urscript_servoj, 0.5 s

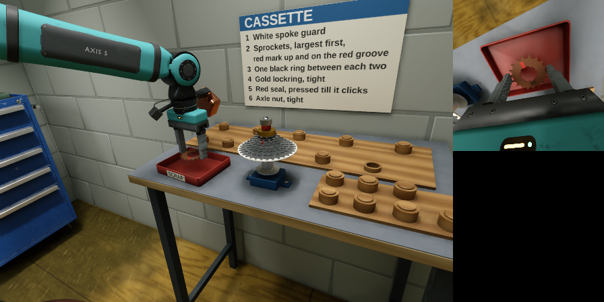R joints -17 -1 110 0 71 -13, 605 165 57, 0 0 -100, -49 87 0, 73. Base. Camera 473 -503 351, 30 86 -41, 93 -37 -10
servoj([-0.2954, -0.0219, 1.9185, -0.0017, 1.2407, -0.2210])
rq_move(86)
set_base([0.000, 0.000, 0.0000])

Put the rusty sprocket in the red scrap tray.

servoj([-0.2959, -0.0195, 1.9368, -0.0010, 1.2229, -0.2211])
rq_move(104)
set_base([0.000, 0.000, 0.0001])
